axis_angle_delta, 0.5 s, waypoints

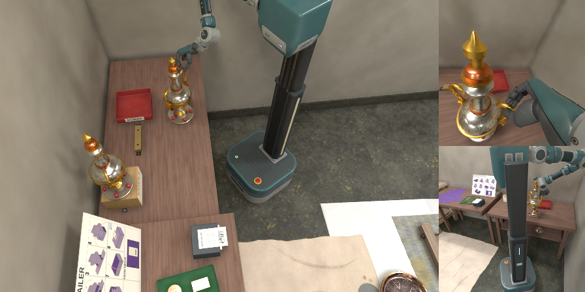R 321 -337 1000, 33 15 -93, 44 -90 1, 7, tips 15 35 124, 24 58 125, 6 58 125, -10 43 56, -22 42 51. Base. Camera 863 688 2165, -31 -42 -86, -80 60 0

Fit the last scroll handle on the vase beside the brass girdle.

position: -0.2 0.1 -1.4; gripper: 0.0; thumb: 0.0 0.9 -0.3; index: -0.1 -0.4 -0.1; middle: 0.0 -0.4 -0.2; ring: 0.0 0.0 0.0; little: 0.0 0.0 0.0
base: 0.1 0.0 0.0
